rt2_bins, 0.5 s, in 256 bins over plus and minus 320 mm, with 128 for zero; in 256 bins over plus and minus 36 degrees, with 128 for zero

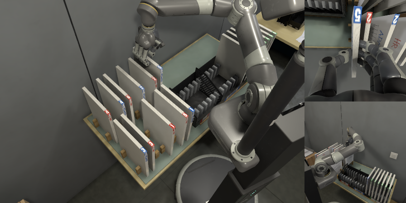R 572 269 363, -1 7 -100, -30 95 7, 10, tips 0 -18 175, 30 15 177, 0 15 178, -30 15 178. Base. Camera -269 612 1261, 53 -23 -82, -42 -91 -2

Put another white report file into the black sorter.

0 127 125 165 129 130 128 255 128 128 128 128 128 128 128 128 128 128 128 128 128 128 128
